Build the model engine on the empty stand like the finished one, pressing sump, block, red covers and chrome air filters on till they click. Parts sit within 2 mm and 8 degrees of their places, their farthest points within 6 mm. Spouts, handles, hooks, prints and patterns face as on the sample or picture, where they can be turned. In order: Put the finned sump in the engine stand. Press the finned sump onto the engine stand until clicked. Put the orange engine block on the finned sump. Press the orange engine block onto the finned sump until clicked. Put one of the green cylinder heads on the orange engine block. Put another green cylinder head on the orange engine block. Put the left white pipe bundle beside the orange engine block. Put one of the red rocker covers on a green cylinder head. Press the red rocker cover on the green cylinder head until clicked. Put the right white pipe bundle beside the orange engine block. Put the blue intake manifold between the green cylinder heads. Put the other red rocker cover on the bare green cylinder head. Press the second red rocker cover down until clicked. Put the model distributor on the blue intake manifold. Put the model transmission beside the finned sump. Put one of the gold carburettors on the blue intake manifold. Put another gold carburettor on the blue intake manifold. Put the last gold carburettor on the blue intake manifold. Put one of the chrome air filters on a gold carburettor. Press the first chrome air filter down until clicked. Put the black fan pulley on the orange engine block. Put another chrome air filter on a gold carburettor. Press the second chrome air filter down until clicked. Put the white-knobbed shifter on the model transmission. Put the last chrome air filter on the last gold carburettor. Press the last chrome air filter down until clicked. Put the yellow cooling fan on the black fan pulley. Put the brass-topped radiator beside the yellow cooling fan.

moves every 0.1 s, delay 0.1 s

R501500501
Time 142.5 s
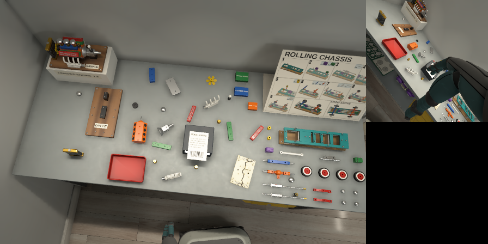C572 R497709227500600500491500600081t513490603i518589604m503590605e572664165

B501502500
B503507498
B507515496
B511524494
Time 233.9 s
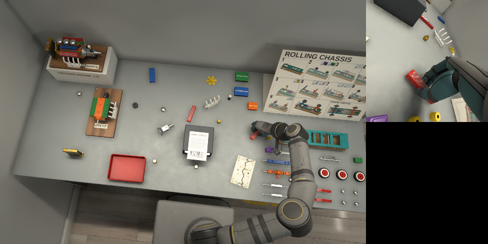C572 R585781331500600500425500566012t513527604i517552605m503551605e586707246

R497449500501497507500
R491445502502496510500
R477453504502495513500
R461467506503494515500
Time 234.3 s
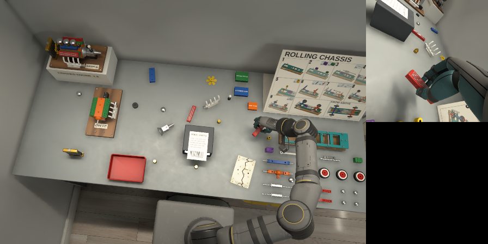C572 R584766331492600502423493564012t513527604i518552605m503551605e585703245

R446481507503493516500
R436492509504492517500
R431497510504492517500e504515504
R429500511505493517500
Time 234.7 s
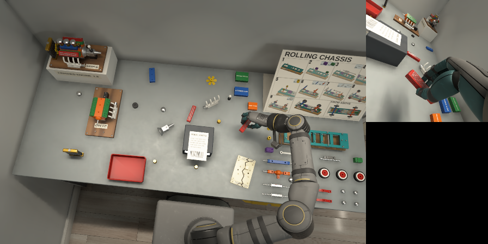C572 R566759334474597504421477557012t513527604i518552605m503551605e585702245

R428500510505493516500
R427500510505493515500
R427500510505493514500
R427500511505493513500
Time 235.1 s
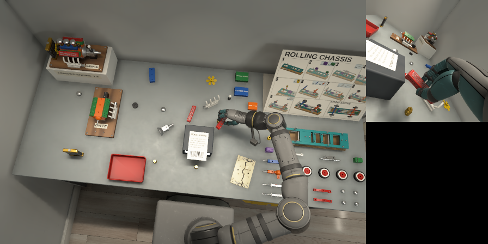C572 R543759337458590506422460549012t513527604i518552605m503551605e586708248

R427501510505493512500
R426501510505493512500
R427501510505493511500m501493497
R427500510506494510500
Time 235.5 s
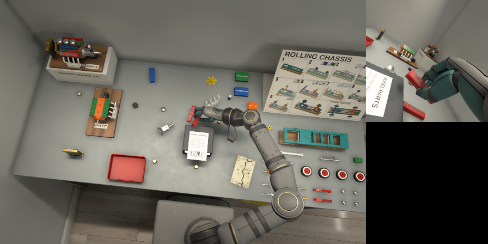C572 R519759340445583507425448541012t513527604i518552605m503551605e584714255

R427500511506494508500
R426500511506494507500
R426500511506493505500
R427500510506493505500
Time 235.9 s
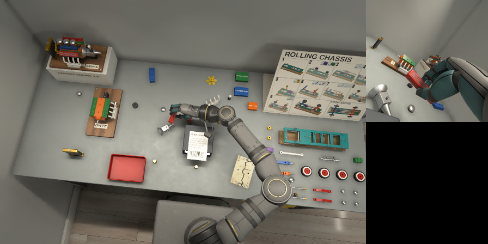C572 R497759343438578507427440533012t513527604i518552605m504551605e579721265

R427500510506493504500
R427500510506494504500
R426500510506494503500
R426500510506493502500
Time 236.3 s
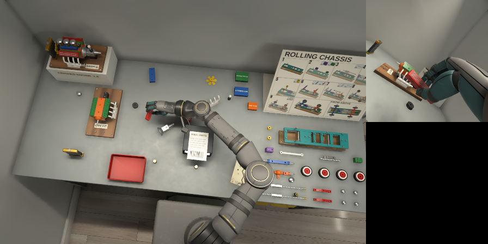C572 R470759347433574507428434522012t513527604i518552605m504551605e568727277

R426500510505493501500
R427500510505493500500
R431501510505494500500
R439504508505495500500
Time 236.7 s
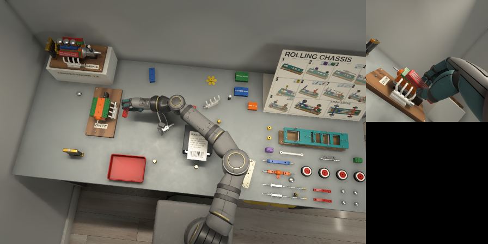C572 R446760350432573505428432512012t513527604i518552605m504551605e550730288

R453506506503496500500
R469507504502498500500
R484505502
R493503501
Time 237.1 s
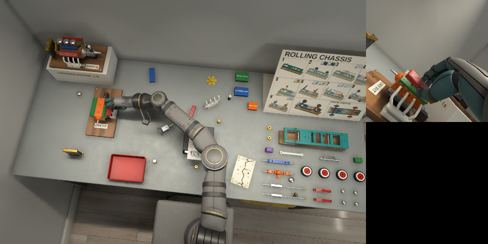C572 R431762352432573505427432506012t513527604i518552605m504551605e533732292

hold
hold
R501499500
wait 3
R502499500
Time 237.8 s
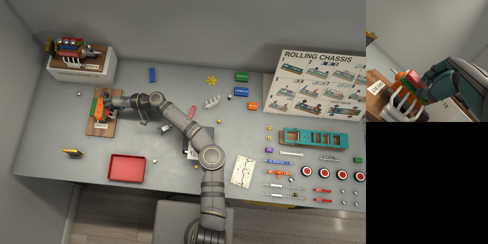C572 R430762352432573505427432506012t513527604i518552605m504551605e531733292

R502498500
hold
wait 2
R501500500504500500500
R500500499507500500500
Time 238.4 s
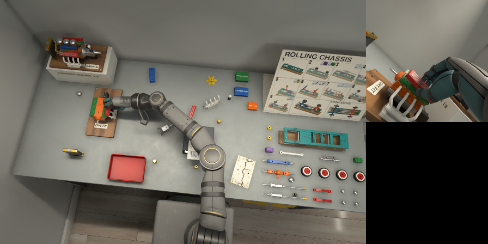C572 R430762352432573505427432506012t513527604i518552605m504551605e531733292

R500501499
R499501500t501512496i499492497m500492496
R499501500
R499501500
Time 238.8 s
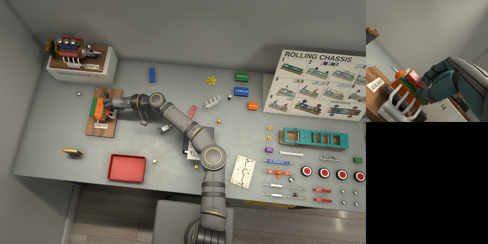C572 R430763352432573510427432502012t513526604i518551605m504550605e532733292

R499501500
R498502500
R498502500t500514496i500494498m500494497
R498502500
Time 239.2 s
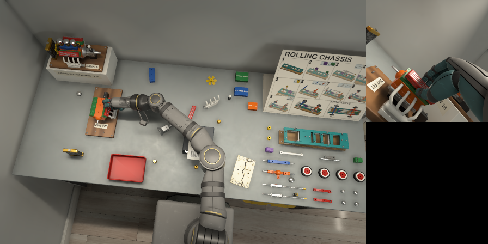C572 R429763352432573510427432502012t514526604i517551605m504550604e531734292

R499502500
hold
R499501500
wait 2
Rt500507498i500497499m500497499
R500500500t500501500i500500501m500499500
Rt500499500i500501500m500501500
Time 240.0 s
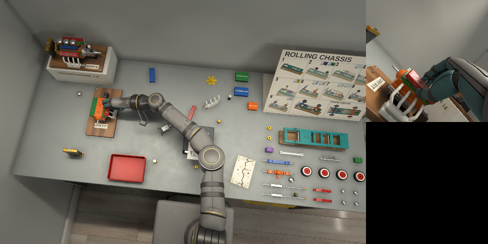C572 R429763353432573510427431502012t514526604i517551605m504550604e531734292

R501500500t500498500i500502500m500502500
R504497499t500498500i500502500m500503500
R508493499t500498500i500503500m500503500
R511490498t500495499i500506500m500507500
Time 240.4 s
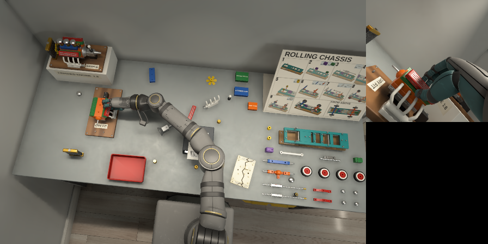C572 R429764353432573510427432502016t514523605i518553605m504551604e531734292

R512489499t499496500m500507501
Ri500504500
R505495500i500502500
hold
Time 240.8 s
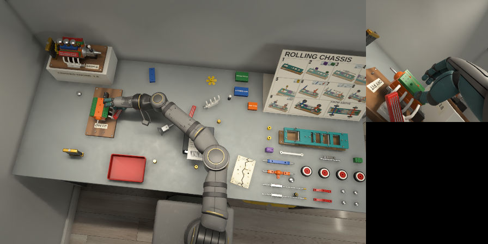C572 R432761352432573510427432502027t513519605i518559605m504559605e535732292

hold
Rm499501500
hold
hold
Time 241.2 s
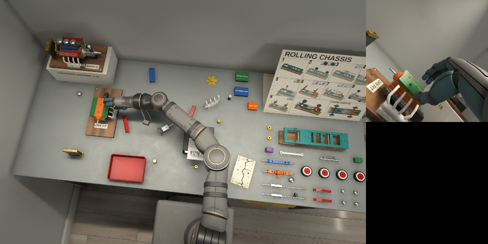C572 R433760352432573510427432502029t513518605i518559605m504560605e535732292

hold
hold
Rt500498500i500504501m500498499
Rt500490501i499512502m501487491
Rt500480501i497522501m501477475
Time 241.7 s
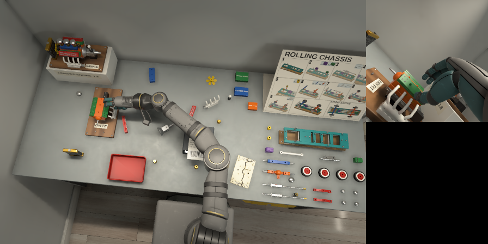C572 R433760352432573510427432502029t513518605i518560605m503560605e535732292

Rt500475499i496524498m502480465
Rt500480497i496518497m501489468
Rm501499482
Rm500499492
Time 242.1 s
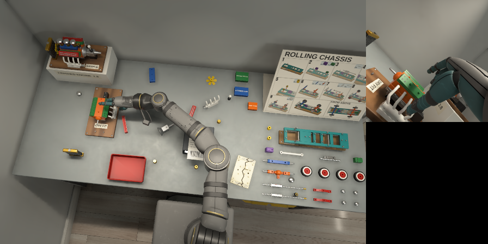C572 R433760352432573510427432502056t513493604i513587604m505537568e535732292

Rm500500497
hold
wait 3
R503499499498501500500
R505500498496503500500
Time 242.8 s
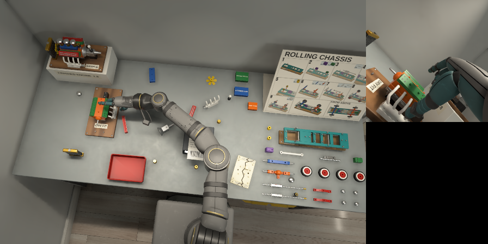C572 R433760352432573510427432502061t513490603i513589604m505537563e535732292

R508502497492506500500
R509504496487509500500
R511506495483512500500
R512507495481513500500
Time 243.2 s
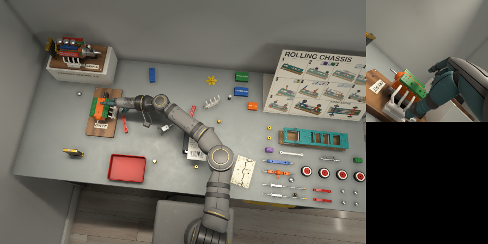C572 R435761351433574507428432514061t513490603i513589604m505537563e538731291

R512508495480514500500
R512509495480514500500
R512509495480514500500
R512510494480514500500
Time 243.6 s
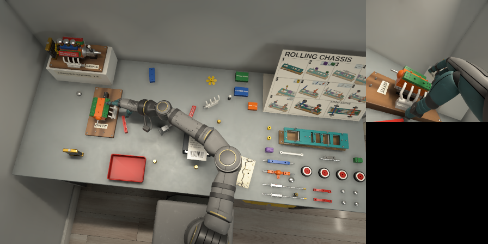C572 R438764349433575501432438539061t513490603i513589604m505537563e544729290

R512509494480515501500
R512509494480515501500
R512509495480515500500
R512509495480514500500
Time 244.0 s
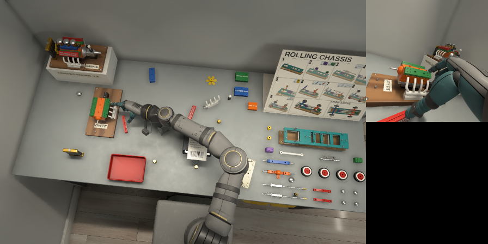C572 R442767347433574495441449563061t513490603i513589604m505537563e549725289

R512510495480514500500
R513510494480514500500
R513510494480514500500
R512509494480514500500
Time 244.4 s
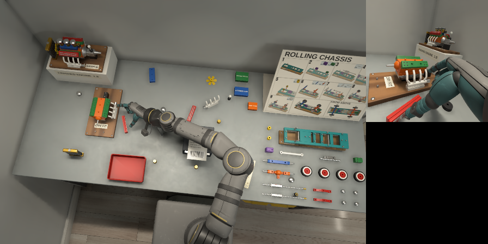C572 R446771346431572490452466581061t513490603i513589604m505537563e551720288

R512509495480514500500
R512509495480514500500
R510510495481513500500
R508510495483512500500
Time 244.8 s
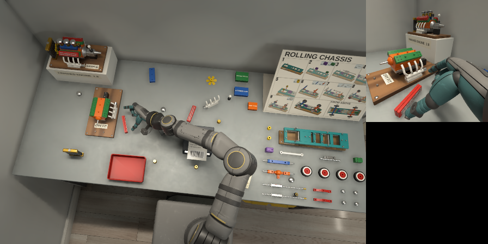C572 R450774344429569485466486593061t513490603i513589604m505537563e551714287

R504509495487509500500
R501507496492506500500
R500505497496503500500
hold
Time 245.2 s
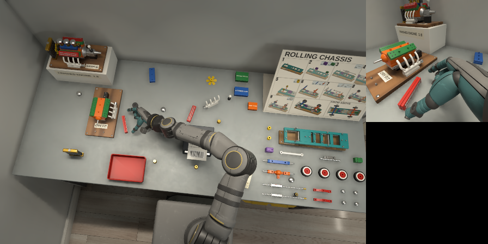C572 R451776342427566482475499597061t513490603i513589604m505537563e550710286

R500501500
hold
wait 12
R499500500
R497502499
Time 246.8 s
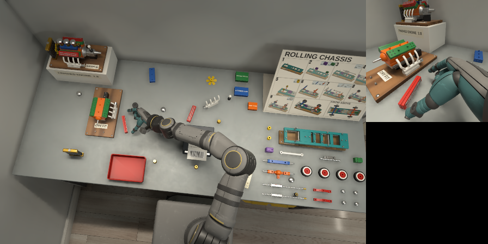C572 R450777342427566482476500597061t513490603i513589604m505537563e549710287

R493505498
R488510496
R484514495
R484514496
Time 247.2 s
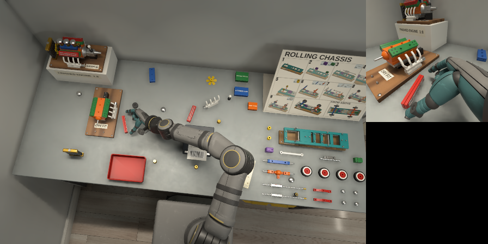C572 R449779342427566482476500597061t513490603i513589604m505537563e548712287

R486512497
R491508498
hold
hold
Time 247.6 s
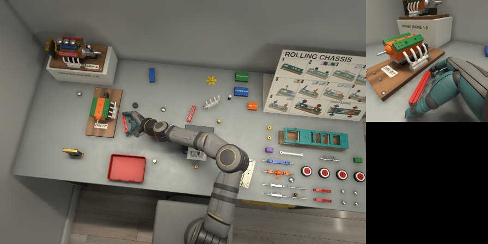C572 R443783340427566482476500597061t513490603i513589604m505537563e546717289

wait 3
Rt500505501i500494501
Rt500510502i500491502
Ri500491501
Rt500504501i500497501
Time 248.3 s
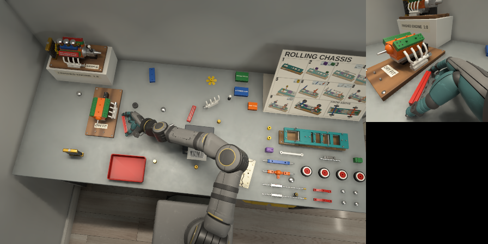C572 R443783340427566482476500597057t513492603i513586605m505537563e545717289

Rt500510502i500491502m500500498
Rt500516502i500484502m500500497
Rt500520502i500480502
Ri501481502m500500497
Rm500500497
hold
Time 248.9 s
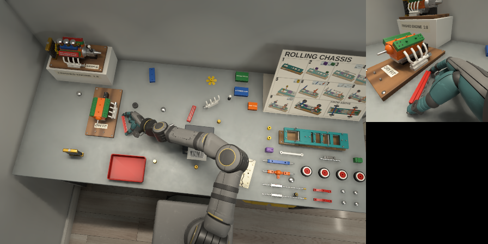C572 R443783340427566482476500597051t513496604i513582605m505537559e545717289

Rm500500497
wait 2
R501494500499500500500m500500498
R501489500498500499500
R501482499494500496500
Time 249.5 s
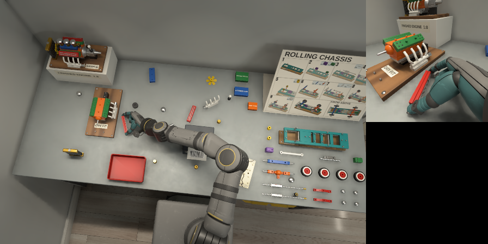C572 R443783340427566482476500597051t512496604i513582605m505537555e545717289

R503479499490501492500t501519502m500501498
R507480501487501488500
R512483503485501485500
R517485506486501483500
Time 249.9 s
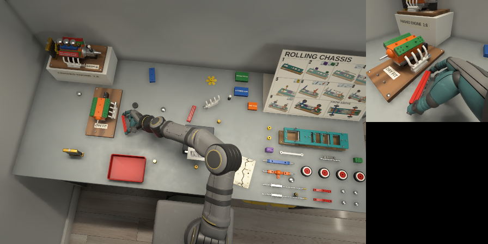C572 R445778339434570474477513596052t512496605i513582605m505538553e536700287

R519487506487500481500
R520491505490499478500
R520495504493498476500
R519497503496497475500
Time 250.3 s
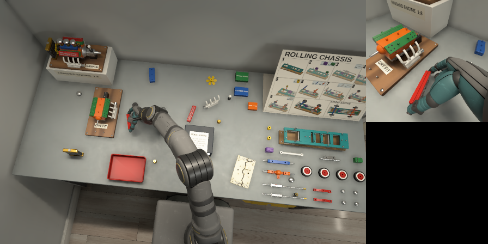C572 R450775341447577465480529594052t512496605i513582605m505538553e514686278

R518498503498497475500
R517499502501497475500t502518501
R515499501503497475500
R513498501505497475500
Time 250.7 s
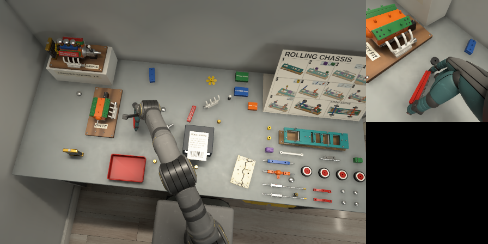C572 R457775341474588461487537592052t513496605i513582605m505538553e503685273

R511498500506497475500
R511498500507498476500
R510499500508498476500
R510500500508498476500
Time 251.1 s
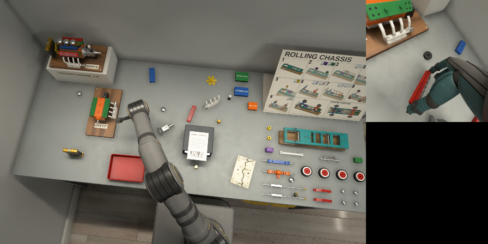C572 R461774342500594467494533594052t513496604i513582605m505538553e494686269

R509500500509498476500
R509500500509499476500
R509500500510500477500
R508500500510500477500
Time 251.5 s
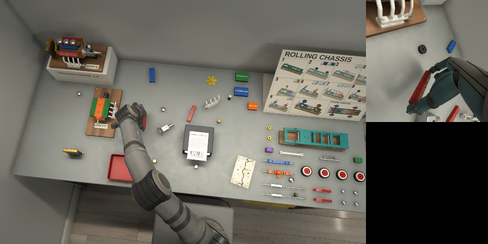C572 R464775342522594475500526597052t513496604i513582605m505538553e485689264

R508499500510500477500
R507501499510500477500
R507503499511500477500
R505506499511500477500
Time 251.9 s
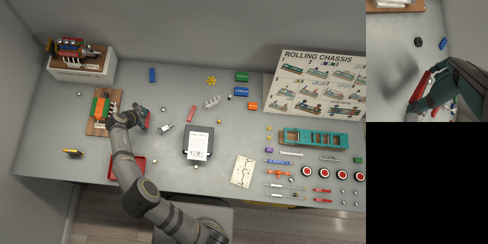C572 R468775342546588485505514599052t513496604i513582605m505538553e477695259

R503509500511501478500
R501514499509501480500
R500518499508501484500
R501517499505501489500
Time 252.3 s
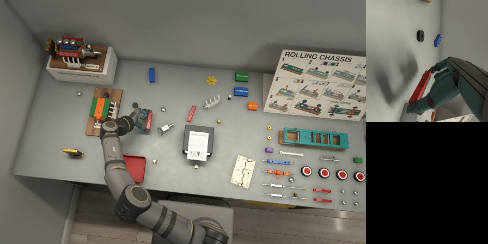C572 R469777342568573495508500600052t513496604i513582605m505538553e470705255

R501514500503500494500
hold
R501504500
hold
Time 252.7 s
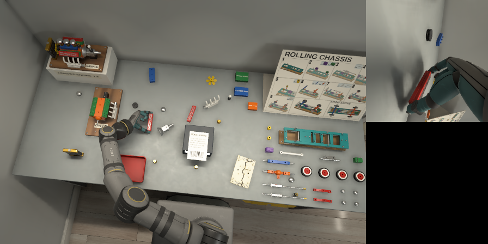C572 R470782342573568497508495600052t513496604i513582605m505538553e468713255

hold
hold
R501500501498500500500
R501501501497500500500
R502503501496500499500
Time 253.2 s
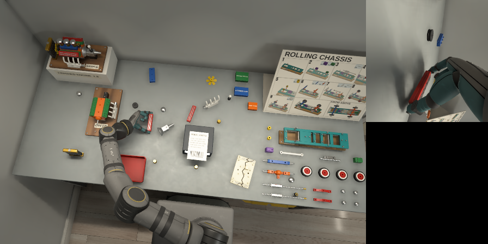C572 R469782342573568497508496600052t513496604i513582605m505538553e468713255

R502504500496500499500
R502504500
hold
hold
